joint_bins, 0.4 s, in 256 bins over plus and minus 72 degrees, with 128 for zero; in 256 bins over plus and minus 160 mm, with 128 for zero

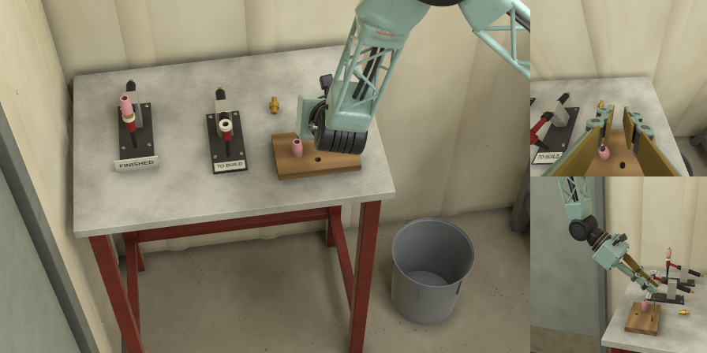R joints -56 53 115 -116 45 -3, 679 569 153, 78 1 -63, -10 -98 -15, 21. Torso joints 294. Camera -609 799 1593, 61 -5 -79, -13 -99 -3

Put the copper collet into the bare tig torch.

136 128 124 138 108 101 30 128
